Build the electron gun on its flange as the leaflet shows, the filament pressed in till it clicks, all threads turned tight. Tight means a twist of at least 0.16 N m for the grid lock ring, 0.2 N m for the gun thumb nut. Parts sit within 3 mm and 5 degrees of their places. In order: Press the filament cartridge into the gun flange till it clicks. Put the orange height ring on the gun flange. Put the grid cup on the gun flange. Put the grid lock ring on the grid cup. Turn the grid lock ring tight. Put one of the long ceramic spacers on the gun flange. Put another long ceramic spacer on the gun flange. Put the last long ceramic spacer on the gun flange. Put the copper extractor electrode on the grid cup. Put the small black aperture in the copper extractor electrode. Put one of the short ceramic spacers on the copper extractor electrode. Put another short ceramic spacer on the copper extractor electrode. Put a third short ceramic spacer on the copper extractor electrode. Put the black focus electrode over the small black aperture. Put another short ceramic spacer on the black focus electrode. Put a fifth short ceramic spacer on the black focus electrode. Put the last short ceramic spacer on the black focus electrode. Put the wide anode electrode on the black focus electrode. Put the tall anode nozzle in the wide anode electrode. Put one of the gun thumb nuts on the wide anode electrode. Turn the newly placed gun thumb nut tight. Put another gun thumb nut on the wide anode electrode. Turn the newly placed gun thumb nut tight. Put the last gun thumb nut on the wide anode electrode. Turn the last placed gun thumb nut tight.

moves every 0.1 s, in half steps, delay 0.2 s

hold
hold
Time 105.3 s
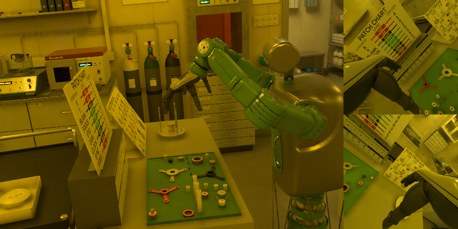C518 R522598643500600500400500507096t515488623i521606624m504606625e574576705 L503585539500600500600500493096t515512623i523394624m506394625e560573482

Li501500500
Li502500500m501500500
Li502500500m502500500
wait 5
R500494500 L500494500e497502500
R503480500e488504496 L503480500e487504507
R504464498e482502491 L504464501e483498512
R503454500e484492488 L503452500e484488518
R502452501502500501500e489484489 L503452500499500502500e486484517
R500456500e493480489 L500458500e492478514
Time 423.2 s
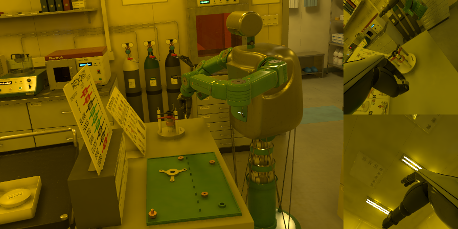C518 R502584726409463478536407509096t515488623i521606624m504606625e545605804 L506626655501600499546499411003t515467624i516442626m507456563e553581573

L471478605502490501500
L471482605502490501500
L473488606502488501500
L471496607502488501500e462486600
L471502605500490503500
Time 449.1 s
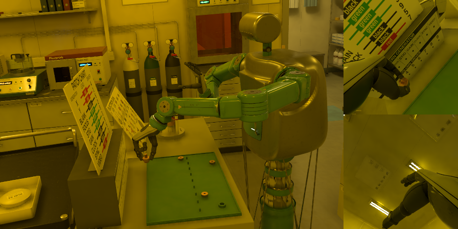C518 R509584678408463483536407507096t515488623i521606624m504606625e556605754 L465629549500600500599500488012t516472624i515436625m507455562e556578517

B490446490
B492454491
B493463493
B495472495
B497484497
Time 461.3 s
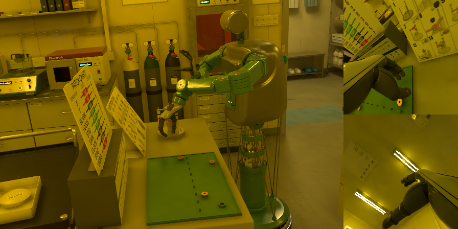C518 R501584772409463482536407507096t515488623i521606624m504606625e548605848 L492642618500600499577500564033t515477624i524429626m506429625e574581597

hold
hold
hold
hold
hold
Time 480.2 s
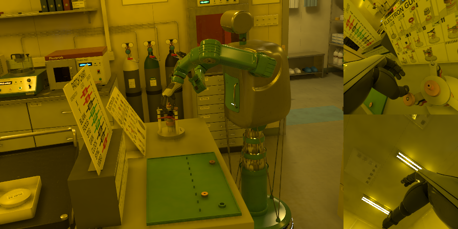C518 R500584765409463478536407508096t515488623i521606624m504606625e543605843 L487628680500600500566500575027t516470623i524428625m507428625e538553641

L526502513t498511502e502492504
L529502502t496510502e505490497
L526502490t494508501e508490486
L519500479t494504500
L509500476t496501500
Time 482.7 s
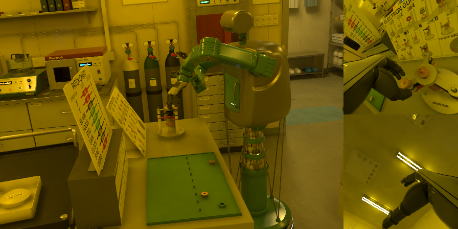C518 R500584765409463478536407508096t515488623i521606624m504606625e543605843 L495628685500600500566500575037t515480625i524428625m507428625e538551643

hold
L500498500t500498500m500501500
L500498500500498500500t500494499i500501500m500503499
L500498500500484500500t500498500m500502500
L500500500500468500500t500497499m500501500
L500500500500456500500t500501500i500502500
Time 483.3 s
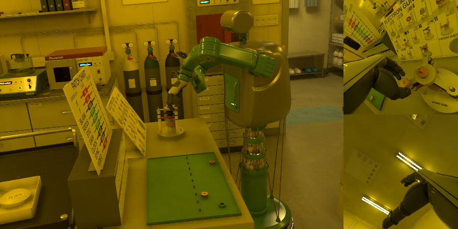C518 R500584765409463478536407508096t515488623i521606624m504606625e543605843 L495628685500600500560500580031t515475624i524429625m507430625e538551644

L500500500500448500500
L500500500500444500500e489510537
L499500502500446500500
L499504502500452500500
L500510500500462500500
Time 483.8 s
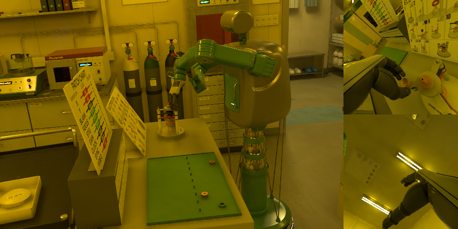C518 R500584765409463478536407509096t515488623i521606624m504606625e543605843 L495628685500600500521500598031t515476624i524430625m507430625e535554652

L500508500498478499500
hold
hold
Lt500498500i500501500m500503500
Lt500495500i500504500m500505500
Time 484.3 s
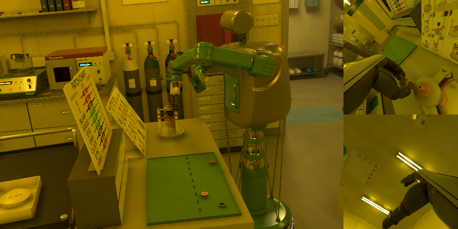C518 R500584765409463478536407509096t515488623i521606624m504606625e543605843 L495629685501600500502500600031t515476624i524430625m507430625e534557655

Lm500505500
Lt500496500i500504500m500505500
Lt500496500i500504500m500505500
Li500504500m500501500
Lt500500499i500499500m500501499
L500500500502502501500t501487496i499504499m499507497
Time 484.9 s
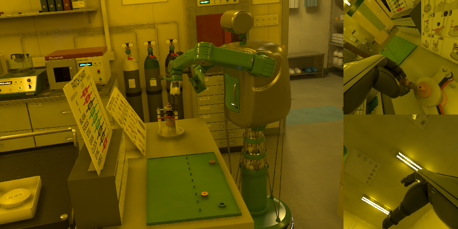C518 R500584765409463478536407508096t515488623i521606624m504606625e543605843 L495629685501600500503500600019t515470625i524436625m507436626e534557655

L500500500502516501500t502477492i499509497m499512495
L500500500500534500500t502476492i499511497m499513495
L500500500500560500500i499511497
L498500499500580500500e519472454
L498498499500592500500t502477491i498511496m500512495
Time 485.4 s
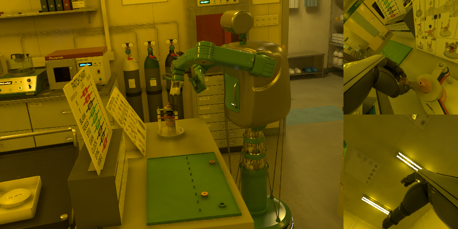C518 R500584765409463478536407509096t515488623i521606624m504606625e543605843 L495629685500600500528500596015t516467624i524437625m506437625e535555651

L498500499500594500500t502476490m500513495
L498500499502594501500t502475490e531488425
L498498499502594501500t502476490
L497498500501594498500t502477491m500511495e538500423
L497500500501594498500t501478492i498509497
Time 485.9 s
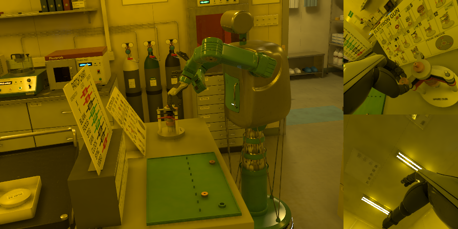C518 R500584765410463478536407508096t515488623i521606624m504606625e543605843 L495629685500600500591500541015t516468624i524438625m505438625e542551633

L497500500502594501500t501479492i498508497m500510495e542508431
L499500502502592501500t501480493m500510496
L499500502501582498500t501481493m501509496
L499500502501572498500t501480493e518492484
L499500502500564500500
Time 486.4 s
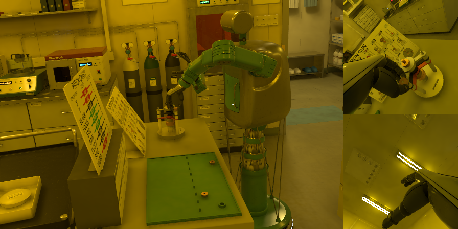C518 R500584765409463478536407508096t515488623i521606624m504606625e543605843 L495629685501600500592499460015t516468624i524438625m506438625e552552617

L499498502502552501500t501478492i498509497m500511495
L499498502502544501500t501480493i498508498m499510496
L499500502500540500500t501477491i498509497m499511495
L500498503500536500500
L500498503500528500500t499477492e494528495
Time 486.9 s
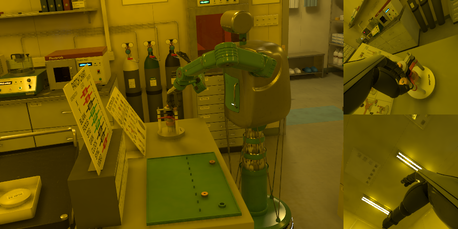C518 R500584765409463478536407508096t515488623i521606624m504606625e543605843 L495629685500600500564500423016t517469624i523438625m506438625e553556614

L500498503500520500500t499477491
L500498503500516500500t499476491i499510497
L500500500500500500500
hold
hold
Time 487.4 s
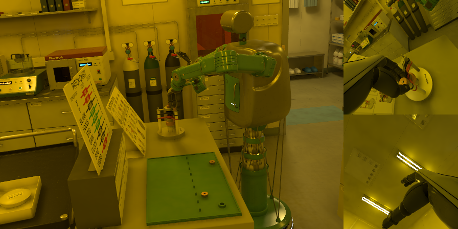C518 R500584765409463478536407508096t515488623i521606624m504606625e543605843 L495629685500600500551500414015t517468624i523438625m506438625e553561613

hold
hold
L500500503500516500500t498477492
L500500503500532500500
L502500501500540500500t498478492i499509497m500510496
L502500501500544500500t498479492i499508497
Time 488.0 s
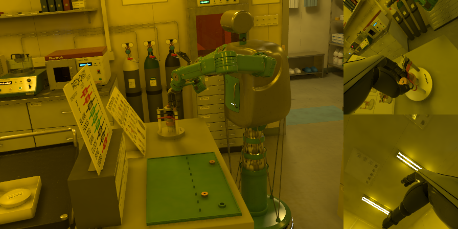C518 R500584765409463478536407508096t515488623i521606624m504606625e543605843 L495629685500600500540500408015t516468624i524438625m506438625e552564612

L500500503500546500500t497483494i499507498m500508497e480530515
L500500503500546500500t496486495i499505498m500506497
L502500501500546500500t497484494i499506498m500507497
L502500501500546500500t497481494i499507498m500509497
L499500502500546500500t498476491i498509497m500511496e475510531
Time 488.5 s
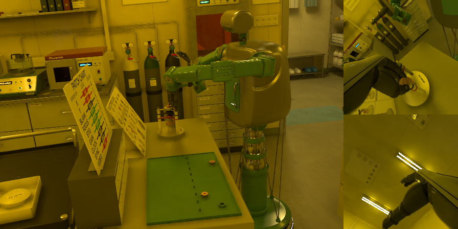C518 R500584765409463478536407508096t515488623i521606624m504606625e543605843 L495629685500600500504500400016t516469624i524438625m506438625e547572616

L499500502498546499500t498474490i498510497m500512495
L499500502498546499500
L499500502500546500500t497476491m500511495
L499500502500546500500t496477491i499509497
L500500503500544500500t495479492i499508497m500510496
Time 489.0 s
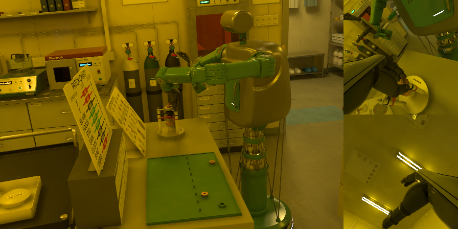C518 R500584765409463478536407508096t515488623i521606624m504606625e543605843 L495629685500600500463500407015t517468624i523438625m506438625e541575624

L500500503498534499500t494480492m500509496
L500500503498524499500t494481493i499507498m499508497
L500500500500494500500
hold
hold
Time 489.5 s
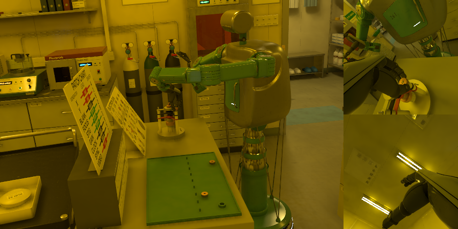C518 R500584765409463478536407509096t515488623i521606624m504606625e543605843 L495629685500600501444501417015t517468624i524438625m506438625e538577630

hold
hold
L499500502500516500500t494482493
L499500502500530500500
L500500503500528500500
L500500503499522502500
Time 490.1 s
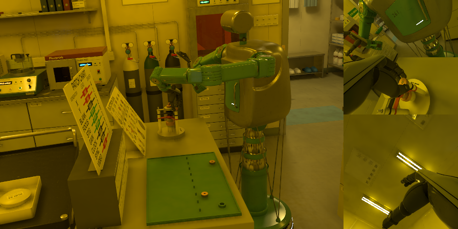C518 R500584765409463478536407508096t515488623i521606624m504606625e543605843 L495629684500600501440501420015t517468624i524438625m506438625e537578632

L500500503499526502500
L500500500500496500500t493481493m501509496
hold
hold
hold
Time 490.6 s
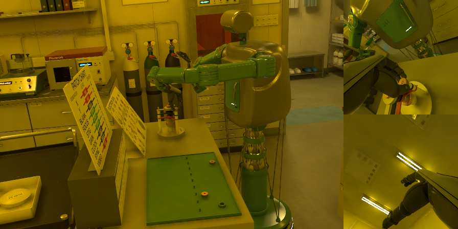C518 R500584765409463478536407509096t515488623i521606624m504606625e543605843 L495629684500600501433501426015t516468624i524438625m506437625e536578633

hold
L499500504498494499500t495486495i499505498m500507497
L498498506497486500500t498496499i500501499m500502499
L499498504499482502500t500501500i500499500m500499500
L498496503500482500500t500501500i500498500m500498500
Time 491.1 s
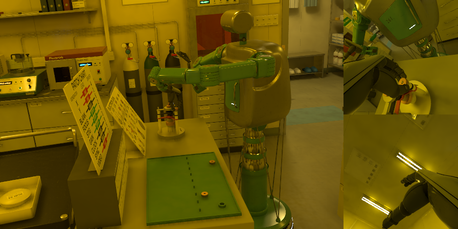C518 R500584765409463478536407508096t515488623i521606624m504606625e543605843 L495629685500600500438500422017t516469624i524438625m507437625e537578632

L499494502500484500500t499501499i500498500m500498500
L499492502500486500500t499501499i500497500m500497500
L500494500500480500500t499504500i500495501m500494500e509488482
L501498498500466500500t499505500
L501500498500440500500i500496501m499497500
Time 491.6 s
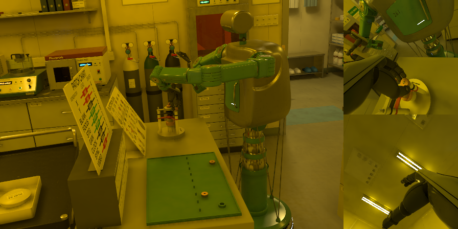C518 R500584765409463478536407508096t515488623i521606624m504606625e543605843 L495628685500600500451500413025t516473624i524434625m507433625e539577628

L500500497500420500500t499501500i500498500
L500500497500410500500e545472439
L500500500500412500500
L502500501502430501500
L502502501502454501500
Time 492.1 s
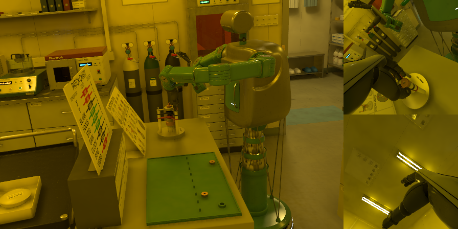C518 R500584765409463478536407508096t515488623i521606624m504606625e543605843 L495628685500600499511499401031t515476624i524430626m506430625e549571614

L501504498501476498500
L500502500e504490498
hold
hold
L501504498t500498500i500503500m500503500
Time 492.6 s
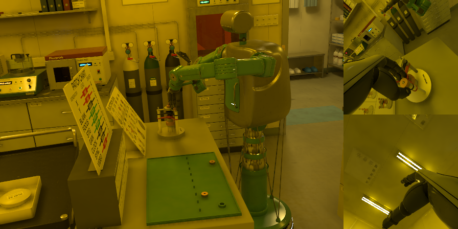C518 R500584765409463478536407508096t515488623i521606624m504606625e543605843 L495628685500600500540500408031t515476624i524430625m506430625e552567612

L501506498t500492500i500509500m500509500
Lt500494500i500506500m500506500
L500502500499500502500t500491498i499505498m500504498
L500502500t502480494i498509497m500509496
Lt503469487i497515495m499515493
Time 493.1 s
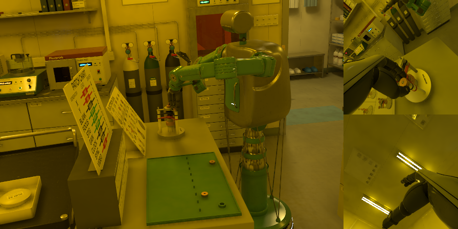C518 R500584765409463478536407508096t515488623i521606624m504606625e543605843 L495629685500600500539500408019t515470624i524437625m506436625e552567612

Lt504468486i498515495m499516493
L499500502500502500500t503468486i498516494m499516493
L499500502500512500500
L499500502500524500500
L499500502500530500500
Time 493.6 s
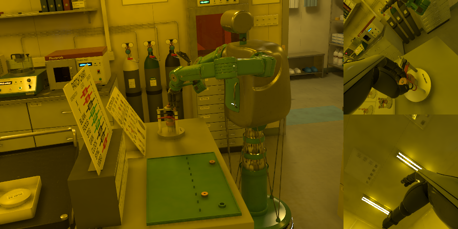C518 R500584765409463478536407508096t515488623i521606624m504606625e543605843 L495629685500600499538500408014t516468624i524439625m505438624e551568612

L500500503501530498500
L500500503501528498500
L502500501500528500500
L502500501500528500500t498468485m501512494
L502500501500528500500e488504516
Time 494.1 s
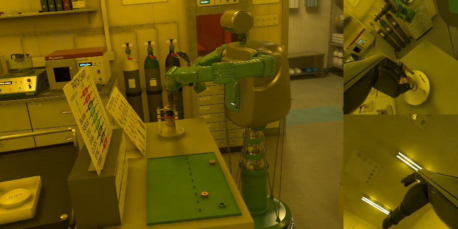C518 R500584765409463478536407508096t515488623i521606624m504606625e543605843 L495629685500600500514500401013t520468624i524439625m505440624e548573615

L502500501500528500500
L502500501500530500500t495469486
L500500500500530500500
L499500502500528500500
L499500502500528500500t493470485
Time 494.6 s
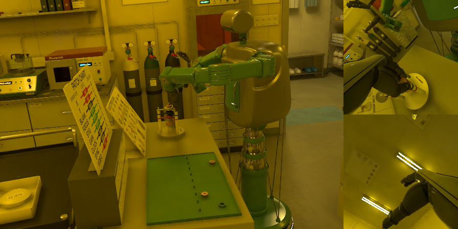C518 R500584765409463478536407508096t515488623i521606624m504606625e543605843 L495629685500600500485500401012t521466623i525440624m506439624e544576619

L499500502499528502500
L499500502499528502500
L498500503500528500500t491471486i497513495m500514494
L498500503500528500500
L498500503500530500500t489471486e485496529
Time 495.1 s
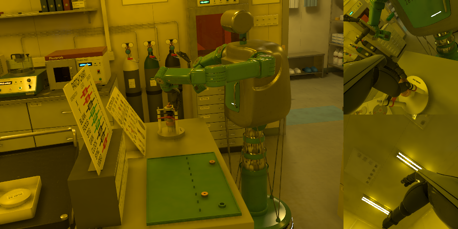C518 R500584765409463478536407508096t515488623i521606624m504606625e543605843 L495629685500600500463500407011t522465623i524441624m505438624e541578625

L498500503500530500500
L498500503499528502500
L498500503499530502500
L498500503500530500500t487471486
L498500503500520500500
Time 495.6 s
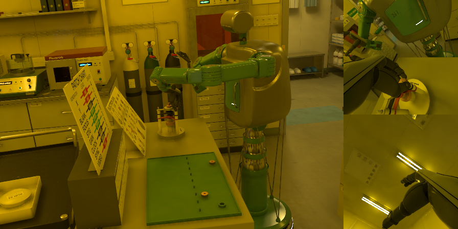C518 R500584765409463478536407508096t515488623i521606624m504606625e543605843 L495629684500600500441500419011t522465623i524441624m505438624e537578632

hold
Lt486471485
hold
L499500502500500500500
hold
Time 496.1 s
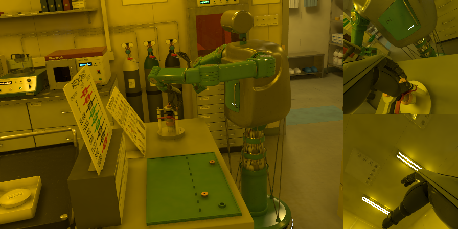C518 R500584765409463478536407508096t515488623i521606624m504606625e543605843 L495629684500600501433501426011t522465623i524441624m505438624e536578634

hold
hold
L498500503497494500500t491475488i498510496m501513494
L496500505497488500500t494490497i499504499m501506498
L496498505499484502500t500501500i500499500m499500500
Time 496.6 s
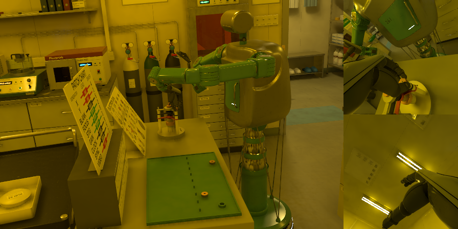C518 R500584765409463478536407508096t515488623i521606624m504606625e543605843 L495629684501600500435500424011t522466623i524441624m505438625e536578633

L498496503499482502500i500499500m499499500
L498494503500484500500t499501500i500498500m500498500
L496492502500486500500t499501500i500498500m500497500
L499494502500478500500t498504500i500496500m500495500
L499496502499464502500t495507500i499493500m501495500
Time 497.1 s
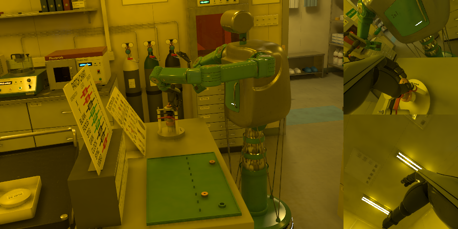C518 R500584765409463478536407508096t515488623i521606624m504606625e543605843 L495628685500600500445500416018t523469624i525437625m505436625e538578630

L498500499499440502500t493507500e532488446
L500500497500418500500t494505500
L501500498500408500500t497501500e550472433
L501500498502410501500m501499500
L500500500502428501500
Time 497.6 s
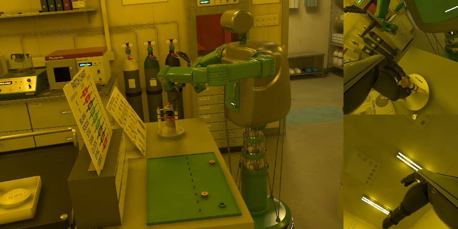C518 R500584765409463478536407508096t515488623i521606624m504606625e543605843 L495628685500600499501499400032t516477624i524430625m506431625e546574617

L502502501503452500500e522468482
L502502501503476500500
hold
L500500497500498500500
hold
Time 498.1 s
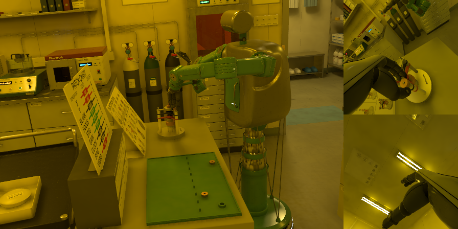C518 R500584765409463478536407508096t515488623i521606624m504606625e543605843 L495628685500600500539500408031t516476624i524430625m506430625e552567612

L500500500
Lt499499500i500501500m500502500
L500504500t499493500i500507500m500507500
L500506500t500490501i500511501m500511501
Lt500493501i500508501m500507501
L500502500t501494498i499501499m500502499
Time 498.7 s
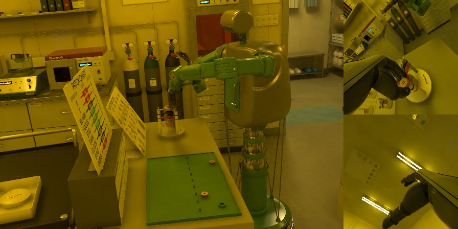C518 R500584765409463478536407508096t515488623i521606624m504606625e543605843 L495629685500600500540500408019t515471625i524437626m507437626e552568612

Lt502481492i498506496m499506495
Lt504469486i498512494m499512492
Lt504469486i498513494m499513493
L500500503500502500500t505469486i498516494m499515493
L500498503500514500500
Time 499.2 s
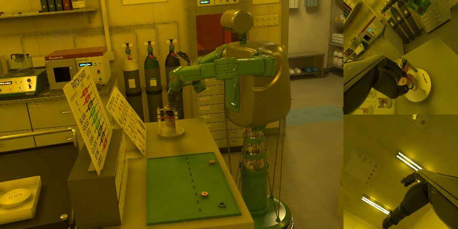C518 R500584765409463478536407508096t515488623i521606624m504606625e543605843 L495629685500600500540500408015t514468623i524437624m506438624e552568612

L500498503500524500500m500515494
L500500503500528500500
L500498503500528500500
L502500504500528500500
L503500502500530500500
